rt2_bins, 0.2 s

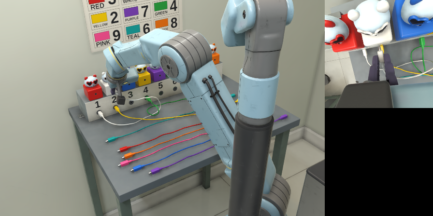R 658 152 119, 52 -1 -85, -1 -100 0, 11. Base. Camera -337 468 666, 76 -39 -52, -48 -88 -5

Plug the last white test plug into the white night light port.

0 134 128 128 128 128 128 255 128 128 128
